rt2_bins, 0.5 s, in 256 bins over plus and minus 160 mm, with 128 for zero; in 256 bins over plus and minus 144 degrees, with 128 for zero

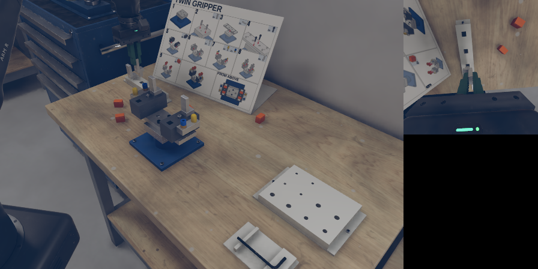R 769 -56 912, 0 0 -100, -79 61 0, 9. Base. Camera -166 -437 1386, 77 13 -63, 16 -99 -1

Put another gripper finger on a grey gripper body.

0 127 127 137 128 128 130 255 128 128 128
